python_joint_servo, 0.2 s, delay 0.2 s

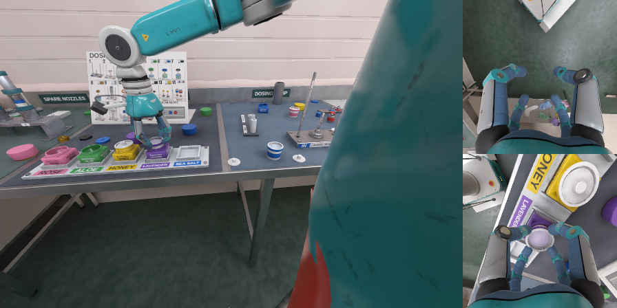R joints 75 49 -85 79 -91 72 -72, 527 -258 64, 0 0 -100, 47 -88 0, 40, tips 0 -26 123, 26 0 123, 0 27 123, -27 0 123. L joints 73 64 -76 132 -97 82 -97, 334 218 137, 1 0 -100, -100 1 -1, 59, tips 0 36 123, 36 0 123, 0 -36 123, -36 0 123. Torso joints 489. Base. Head -54 34. Camera 128 -72 278, 48 -67 -57, -81 -58 0
right.servo_j([1.307, 0.853, -1.479, 1.385, -1.580, 1.255, -1.264])
right.gripper.move(0.040)
right.move_thumb(0.000, -0.026, 0.123)
right.move_index(0.026, 0.000, 0.123)
right.move_middle(0.000, 0.027, 0.123)
right.move_ring(-0.027, 0.000, 0.123)
left.servo_j([1.271, 1.118, -1.328, 2.301, -1.696, 1.423, -1.696])
left.gripper.move(0.059)
left.move_thumb(0.000, 0.036, 0.123)
left.move_index(0.036, 0.000, 0.123)
left.move_middle(0.000, -0.036, 0.123)
left.move_ring(-0.036, 0.000, 0.123)
torso.move(0.489)
base.move(0.000, 0.000, 0.000)
head.move(-0.950, 0.602)

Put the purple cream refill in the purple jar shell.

right.servo_j([1.299, 0.849, -1.482, 1.378, -1.585, 1.246, -1.266])
right.gripper.move(0.025)
right.move_thumb(0.000, -0.020, 0.121)
right.move_index(0.016, -0.001, 0.120)
right.move_middle(0.000, 0.016, 0.120)
right.move_ring(-0.018, -0.001, 0.121)
left.gripper.move(0.060)
left.move_thumb(0.000, 0.037, 0.123)
left.move_middle(0.000, -0.037, 0.123)
